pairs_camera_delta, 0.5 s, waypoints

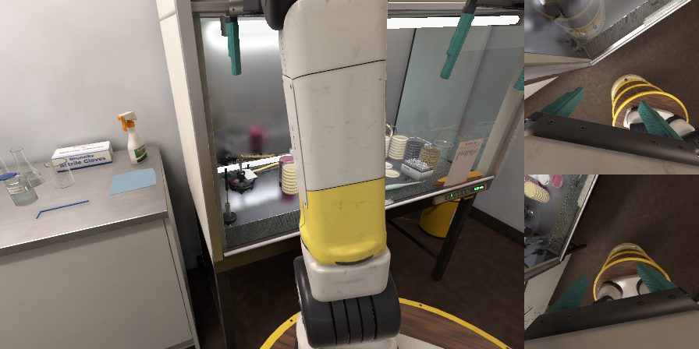R 368 -164 453, -9 86 51, 91 28 -31, 98. L 1 -213 554, 3 88 47, 91 17 -37, 110. Camera 671, -2 -88 -48

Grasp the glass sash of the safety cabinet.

R: position x=+27 y=+52 z=+107 rotation rx=+6.6 ry=-5.8 rz=+14.5 grip=-10 | L: position x=+0 y=+0 z=+0 rotation rx=+0.1 ry=+0.0 rz=+0.0
